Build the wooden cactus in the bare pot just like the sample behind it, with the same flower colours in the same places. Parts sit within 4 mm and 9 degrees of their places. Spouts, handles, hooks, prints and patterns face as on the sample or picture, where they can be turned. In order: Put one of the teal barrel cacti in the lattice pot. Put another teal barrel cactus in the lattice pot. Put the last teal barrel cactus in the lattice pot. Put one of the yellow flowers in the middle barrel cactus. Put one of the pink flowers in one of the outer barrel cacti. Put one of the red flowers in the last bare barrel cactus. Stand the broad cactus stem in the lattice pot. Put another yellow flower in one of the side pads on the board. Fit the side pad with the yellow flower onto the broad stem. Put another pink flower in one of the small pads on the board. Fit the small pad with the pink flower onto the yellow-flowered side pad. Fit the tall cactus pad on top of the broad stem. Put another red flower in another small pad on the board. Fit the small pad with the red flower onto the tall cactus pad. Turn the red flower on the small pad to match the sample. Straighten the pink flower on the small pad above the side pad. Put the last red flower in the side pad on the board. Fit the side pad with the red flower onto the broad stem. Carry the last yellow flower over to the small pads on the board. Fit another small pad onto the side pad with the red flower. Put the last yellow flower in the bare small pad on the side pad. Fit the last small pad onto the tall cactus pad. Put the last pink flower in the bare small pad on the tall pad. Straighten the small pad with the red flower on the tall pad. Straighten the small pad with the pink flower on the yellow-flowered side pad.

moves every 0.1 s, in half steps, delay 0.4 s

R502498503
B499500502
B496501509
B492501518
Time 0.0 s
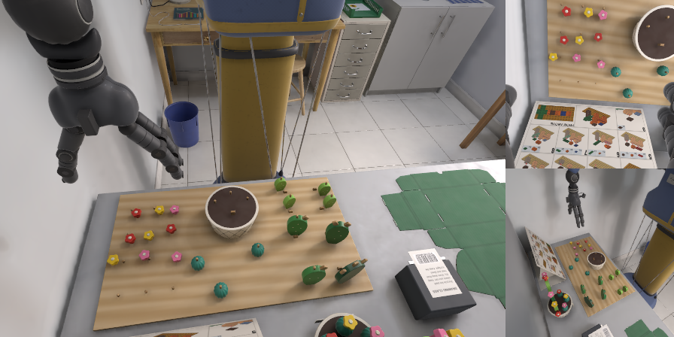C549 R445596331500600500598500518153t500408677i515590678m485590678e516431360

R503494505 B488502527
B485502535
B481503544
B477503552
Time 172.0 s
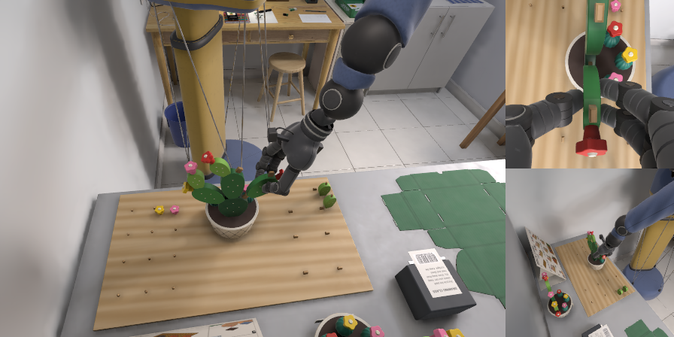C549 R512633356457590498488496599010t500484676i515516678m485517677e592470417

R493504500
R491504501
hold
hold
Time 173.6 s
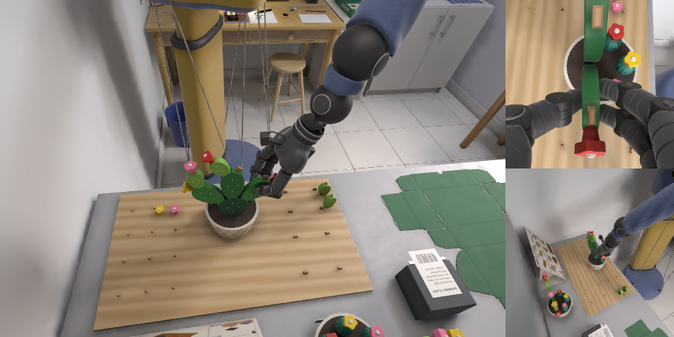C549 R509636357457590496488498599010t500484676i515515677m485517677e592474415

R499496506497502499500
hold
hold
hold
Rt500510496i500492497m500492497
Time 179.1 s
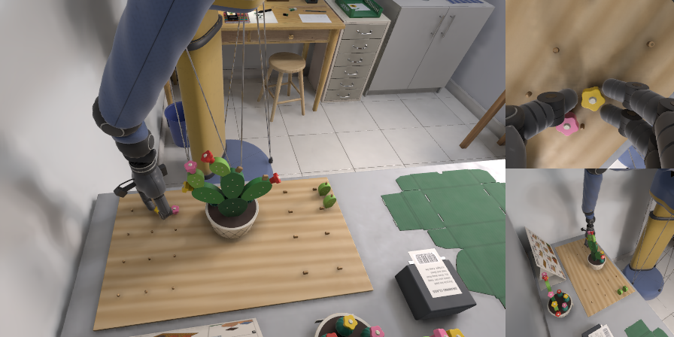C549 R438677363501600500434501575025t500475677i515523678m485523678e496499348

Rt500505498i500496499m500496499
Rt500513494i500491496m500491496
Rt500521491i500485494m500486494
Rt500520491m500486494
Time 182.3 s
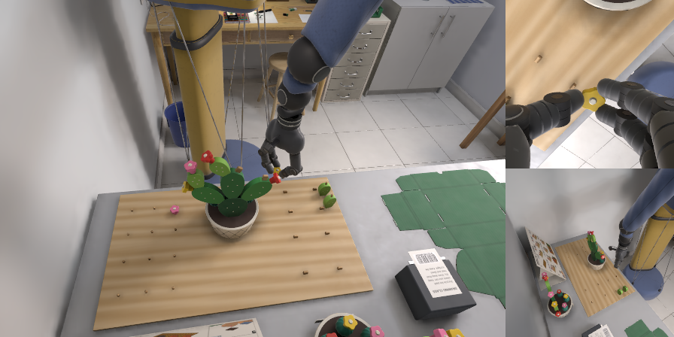C549 R526656388498600502426497567013t500482676i515517677m485517678e572471391

R602500500502496499500e555524583
R570516500e553550573
R538526503e541564552
R512522504e522550524
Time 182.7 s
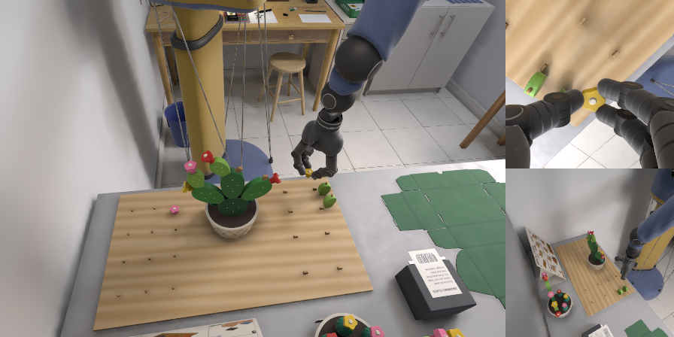C549 R550655387497600503425496566013t500482676i515517677m485517678e591472414

hold
hold
hold
R496496501e505514504
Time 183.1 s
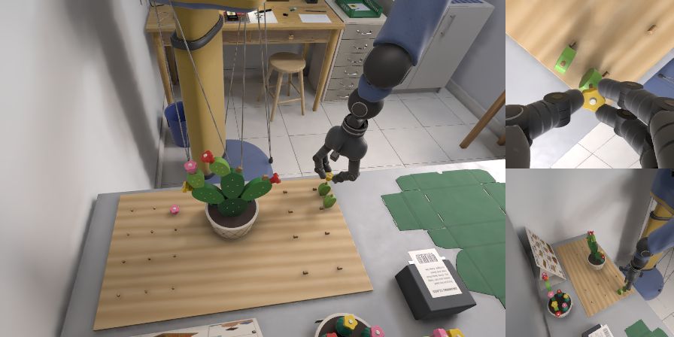C549 R564659387497600503424495565013t500482676i515517677m485517678e601479430

R494498499e508524509
R496498498
hold
hold
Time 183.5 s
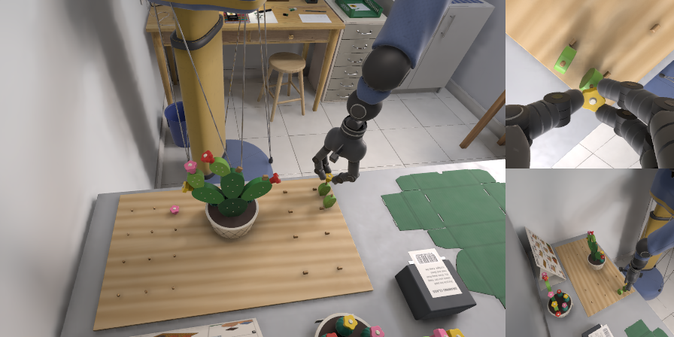C549 R563660387497600503424496565013t500482676i515517677m485517678e602481431

hold
R498498504e504516502
R498500504e511526516
R498502504t500518493m500484493e513532518
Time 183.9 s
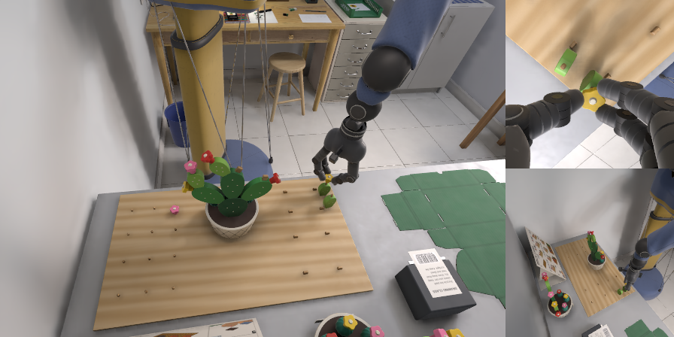C549 R563660386497600503424496565013t500482676i515517677m485517678e604484433

R498504504e510534515
R499508503e510534515
R498514501e511544516
R498516501e510544515
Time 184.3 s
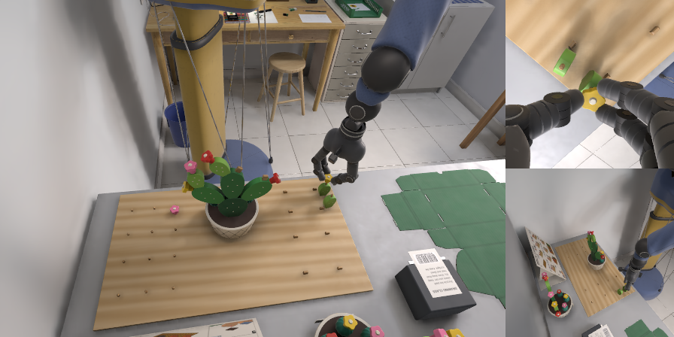C549 R563661386497600503424496565013t500482676i515517677m485517678e605485435

R499518503e507540507
R498516504e503534501
Re501518497
hold
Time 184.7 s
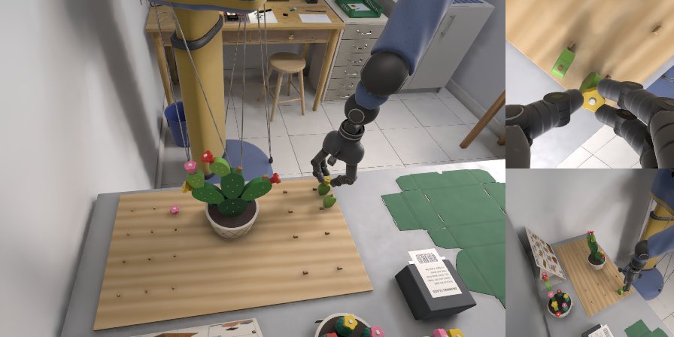C549 R563663386497600503424496565013t500482676i515517677m485517677e607492439

hold
hold
hold
hold
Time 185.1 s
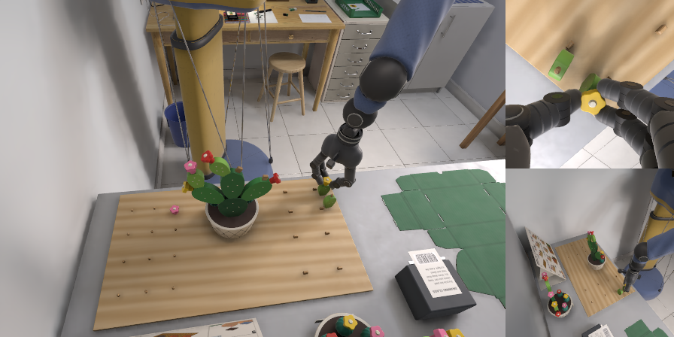C549 R563665386497600503424496565013t500482676i515517677m485516677e609497441

hold
Rt500519492m500486495
R498498501500498500500
R497502502500490500500e505522511
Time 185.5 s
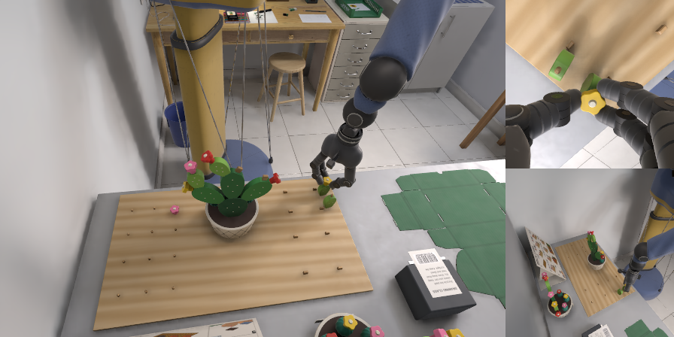C549 R563665386497600503424496565013t500482676i515517677m485516677e609497441

R495506503499486498500e508538519
R495504503499490498500e511542519
Ri500489496m500486495e507530517
Rt500510496m500485494
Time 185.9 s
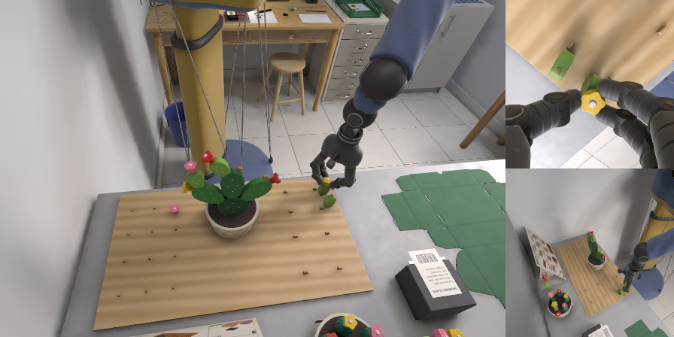C549 R563665386497600503424496564013t500482676i515517677m485517677e609497441

Ri500495499m500484493
Rm500484493
R499496503t500511496m500483493
hold
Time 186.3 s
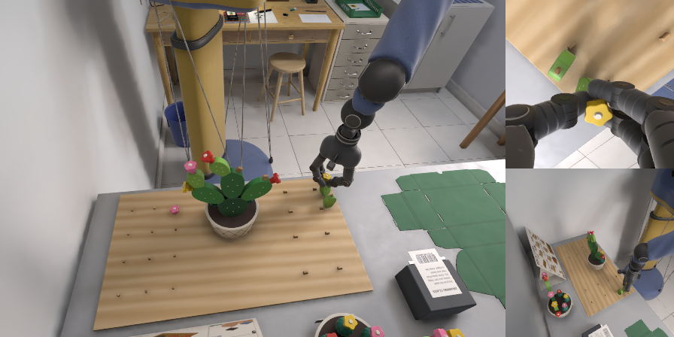C549 R562666386498600502419497559000t500491673i515507673m485513676e611503446

hold
Rt500511495i500495499m500481492
hold
hold
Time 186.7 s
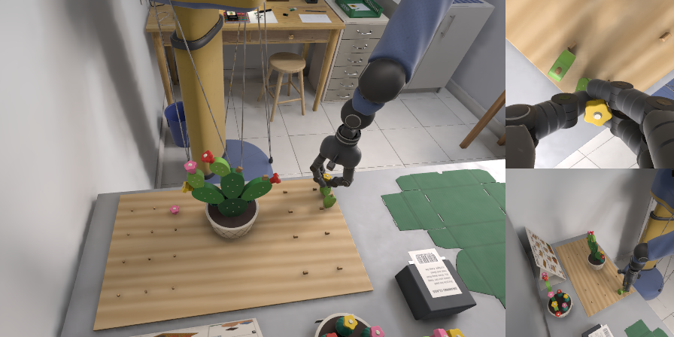C549 R562666386498600502419497559000t500491673i515506674m485513677e611503446

hold
Rt500512495i500495498m500481491
hold
hold
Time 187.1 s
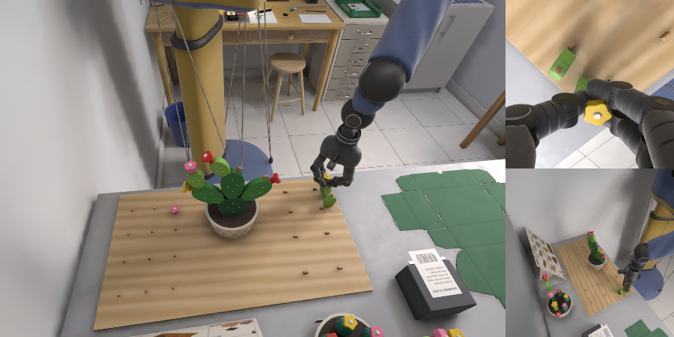C549 R562666386498600502419497559000t500491674i515505675m485512677e611503446

R503496501502500496500e496512488
R507496500506500491500e495520482
R508496497506500488500m500480491e495526479
R508496497506500488500e492526471
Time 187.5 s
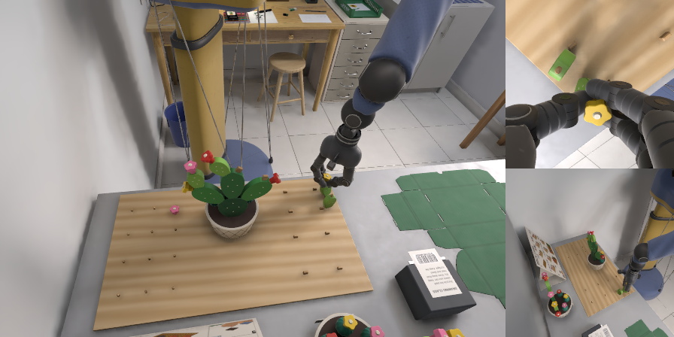C549 R562666386498600502419497559000t500492674i515505675m485512677e611503446

R509498499506500488500e491520472
R508498497506500488500e492524474
R508496497506500488500e493524476
R504498499506500491500e494524480
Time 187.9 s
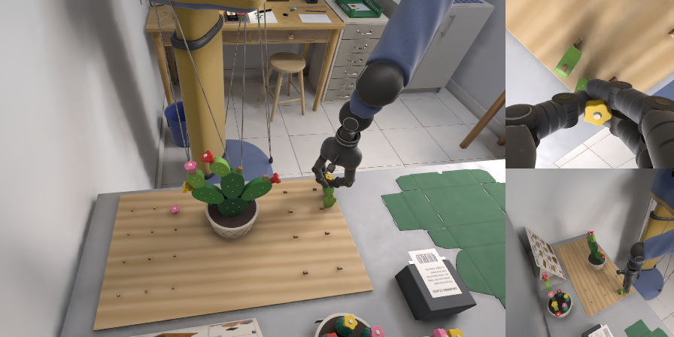C549 R564666386503600505419499559000t500492674i515505675m485512677e610506445

Ri500496499m500479490
R501496502
hold
hold
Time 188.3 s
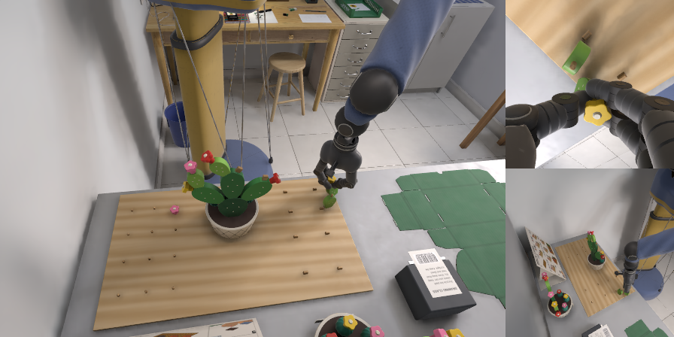C549 R566666385511599510419503559000t500492674i515505675m485512677e609510440

R494476502501500504500
R490454500501500512500
R478436493502500520500
R461436486504500527500t500513494m500478489
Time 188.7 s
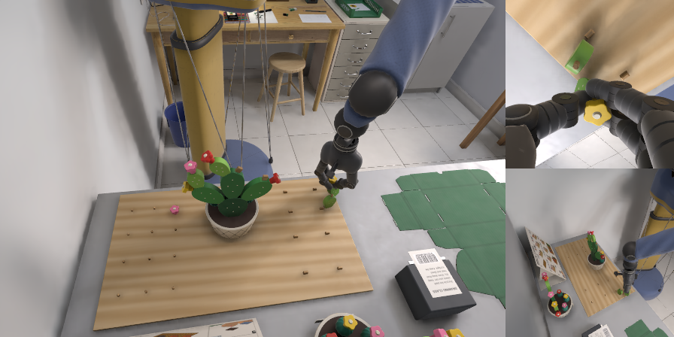C549 R567666384512599512419503559000t500491674i515505675m485512677e608511439

R446466479504500531500
R437506473504500534500
R447544476503500532500
R463562485503500529500
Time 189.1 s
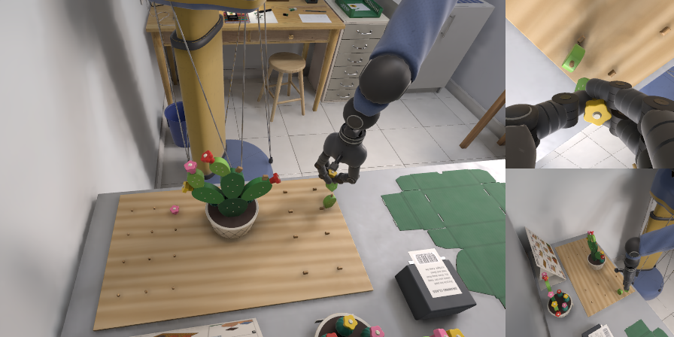C549 R563657383502599513420494559000t500491674i515505675m485512677e610506443

R479558495502500520500
R488542501501498512500
R495518503499498506500
hold
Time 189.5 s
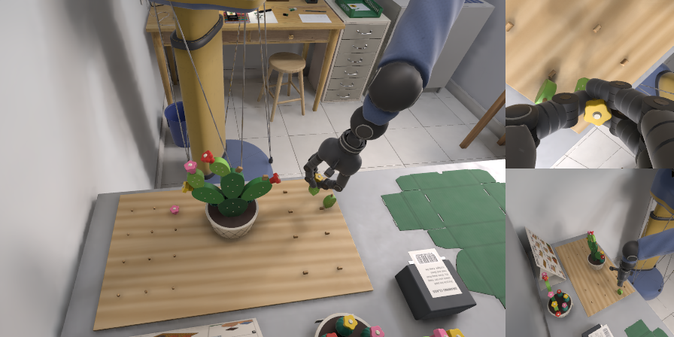C549 R551660378480597516423474559000t500491674i515505675m485512677e610512444

R498502504t500515493i500492497m500485494
hold
hold
Rt500514493i500493497m500482493
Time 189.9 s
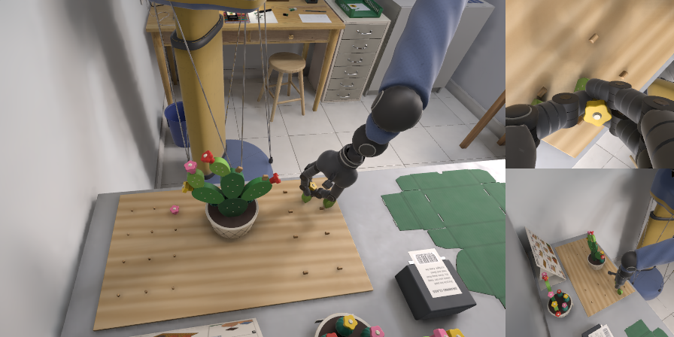C549 R549667377472594517425467558000t500492674i515505675m485512677e609522445

Rt500510495i500496498m500485494
Rt500506498i500499500m500489496
Rt500502500i500501501m500491497
Rt500501500i500503501m500493497
Rt500500501i500504501m500494498
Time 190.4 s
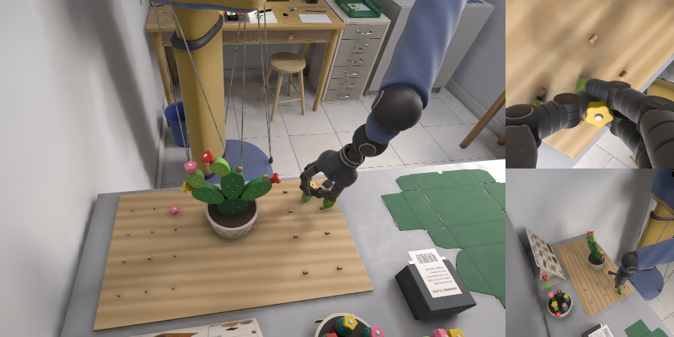C549 R549667377471594516425467558000t500493673i515504675m485513678e610522445

Rt500499501i500504502
R497502502t500498501i500504502m500495499
Rt500497501
R498498504i500503501m500496499
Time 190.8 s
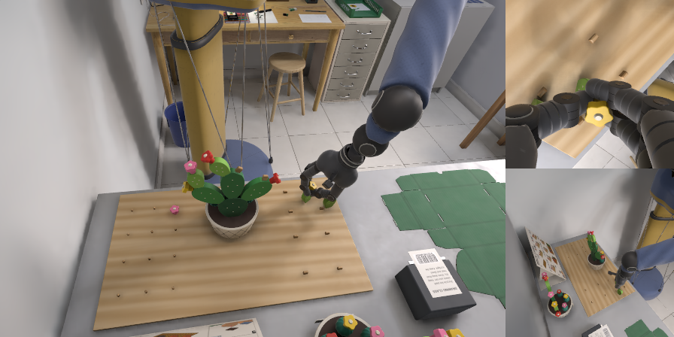C549 R549667377471594516425467558000t500493674i515505675m485513678e610522445

R498494504
R498490504500500500500
R499486503m500498499
R499480503i500501500
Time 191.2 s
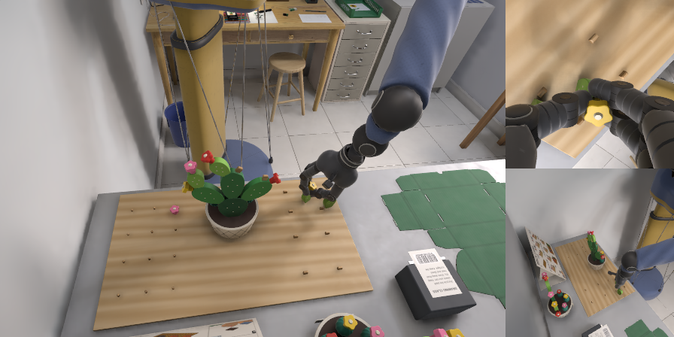C549 R549667377471594517425467558000t500491675i515508676m485513678e609522445

R498480504
R498486504
Rt500503501i500497501m500497501
Ri500497501
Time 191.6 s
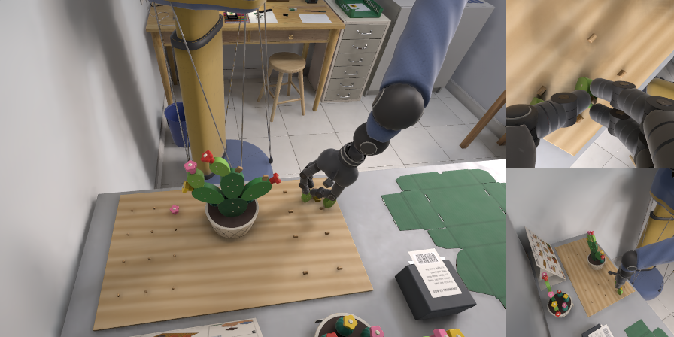C549 R549666377471594517425467558000t500489676i515510677m485511677e610521446

Ri500497501m500497501
Rt500501499i500499499m500499499
Rt500502499i500499499m500499499
Ri500499499m500499499
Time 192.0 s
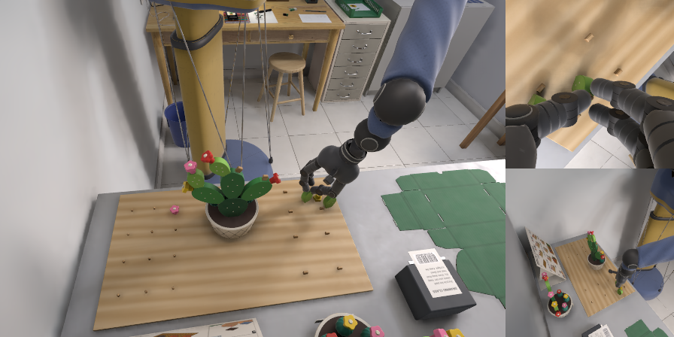C549 R549664378471594517425467558000t500491676i515509678m485509678e610520446

R497496502498502497500t500501500
R495492503495510489500t500494501i500505501m500505501e494486477
R492488506492518481500t500486501i500513501m500513501e492474471
R488486508488522476500t500483500i500516500m500516500e490468465
R488488508487526475500i500512500m500512500
R490488507487526475500t500494500
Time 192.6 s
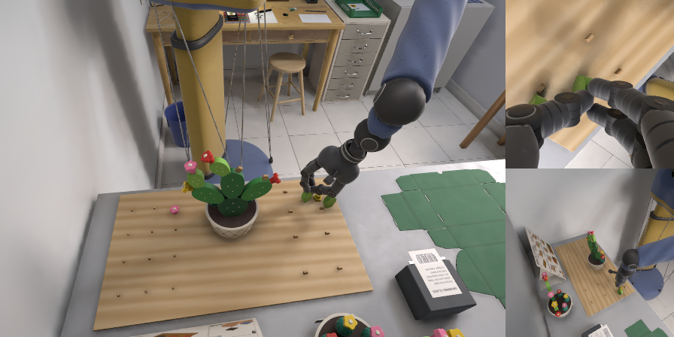C549 R549664378472594517425467558000t500493676i515507677m485508677e610519446

R490488507487524475500
R493490507488520479500
R493490505493516486500
hold
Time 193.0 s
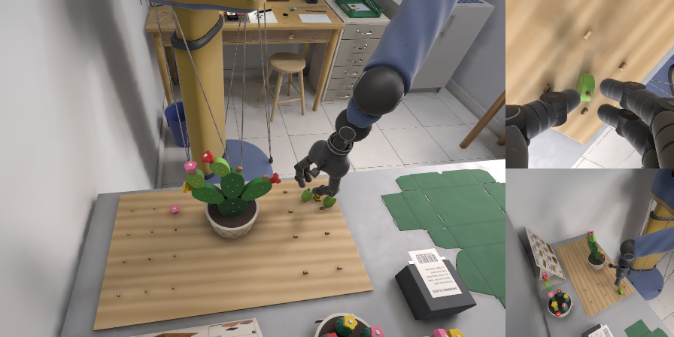C549 R548662379489599512432484571023t500477676i515522678m485522678e608513440

R498498504499502498500
hold
hold
hold
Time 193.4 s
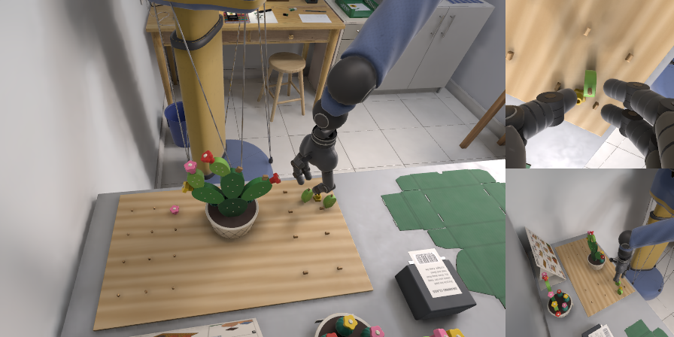C549 R547661379504600505441499581027t500475677i515524678m485524678e606509434

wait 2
R497498502
hold
R498498501
hold
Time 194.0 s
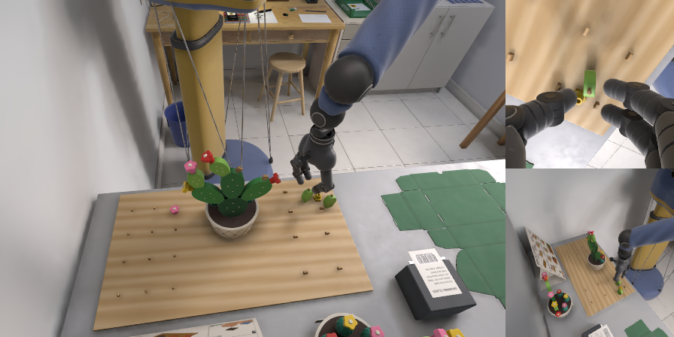C549 R547661379506600504443500582027t500475677i515524678m485524678e606509434

hold
R499508503
R501524504
R502542506
R502554506
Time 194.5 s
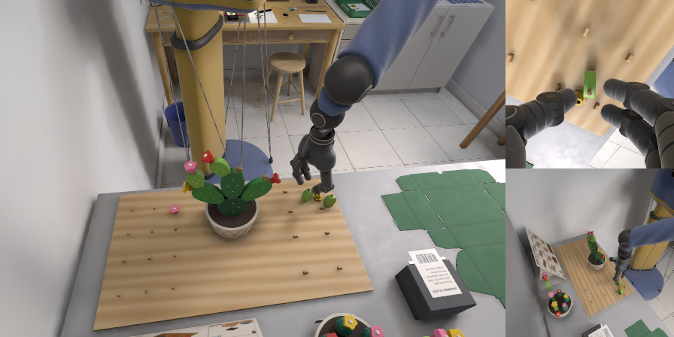C549 R547661379506600504443500582027t500475677i515524678m485524678e606509434

R501548504
R502530503499502498500e497546507
R499512503
hold
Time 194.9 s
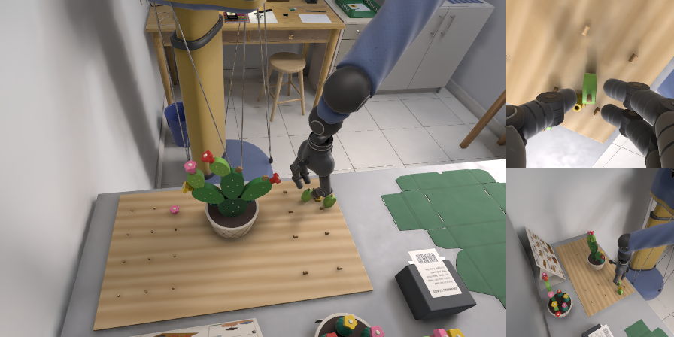C549 R547668380506600504443500582027t500475677i515524678m485524678e606513434

hold
hold
Rt500503500i500498500m500498500
Rt500505500i500495500m500495500
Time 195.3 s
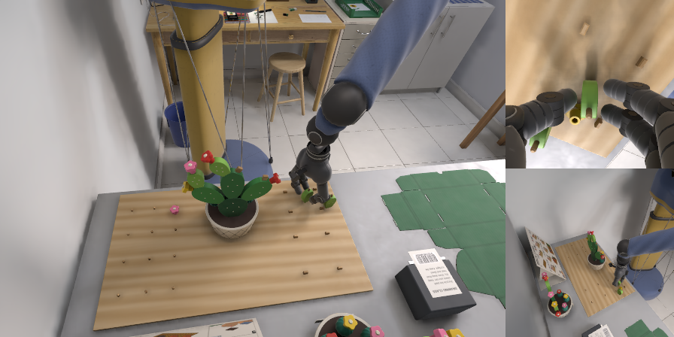C549 R548674380506600504444500583027t500475677i515524678m485524678e606522435

Rt500505500
Rt500505500i500495500m500495500
Rt500505500i500495500m500495500
Rt500505500i500495500m500495500
Rt500501500i500499500m500499500
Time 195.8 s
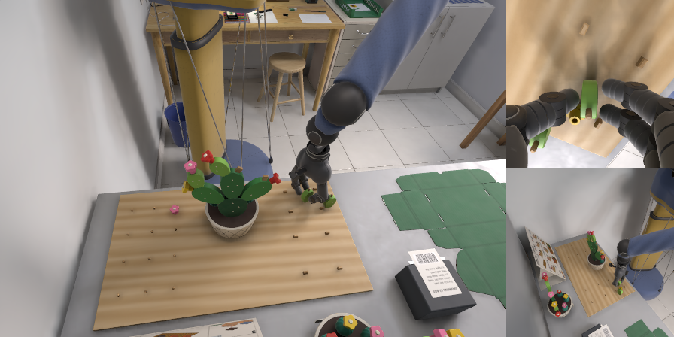C549 R548674380507600504444501583021t500478677i515521678m485521678e606522435

Rt500507497i500495498m500495498
Rt500515493i500489495m500489495
Rt500522489i500484493m500484493
hold
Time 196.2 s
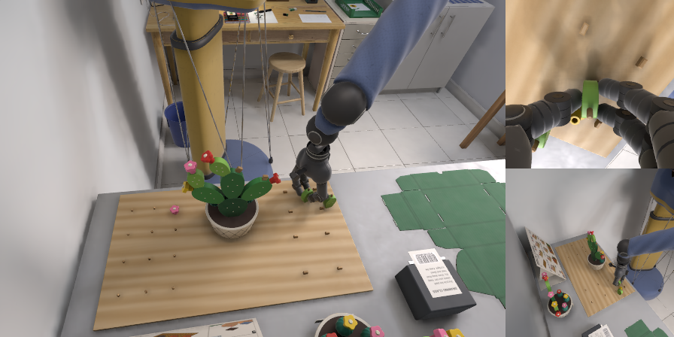C549 R548674380507600504444501583013t500482677i515517679m485517679e606522435

Rt500520491i500484494m500484494
hold
hold
R497470502500502500500
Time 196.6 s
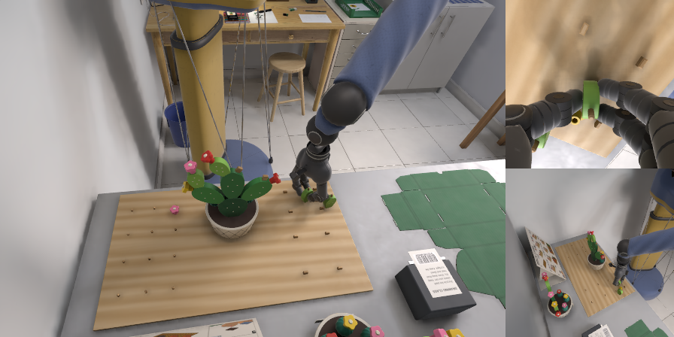C549 R548674380507600504444501583010t500484676i515516678m485516678e606522435

R493438497501506502500
R484412491501510504500
R475398485500516507500
R469394480500518507500
R463394475501518509500
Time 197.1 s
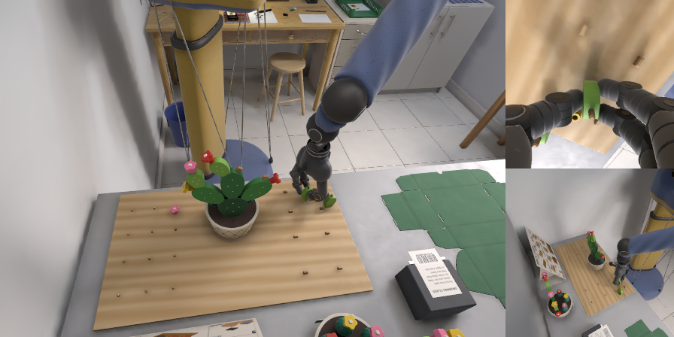C549 R547670380506600504445500583010t500484676i515516678m485516678e606520435

R458396471501518509500e488428479
R454398469500520510500e486426480
R449402469498520508500
R446404467498518508500
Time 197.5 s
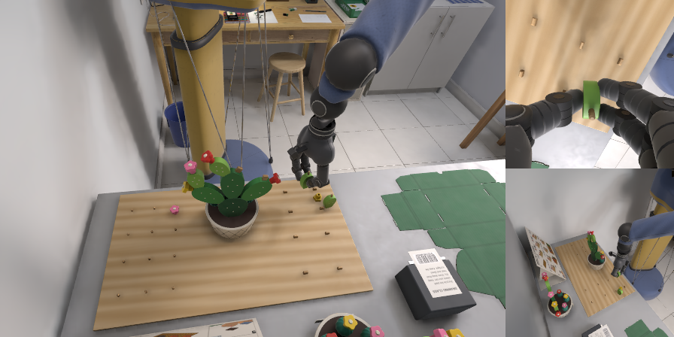C549 R542650376502600503454498589010t500484676i515516678m485516678e607505435

R442408462498518508500
R440416459498518508500
R432436455498518508500
R429460454498516508500
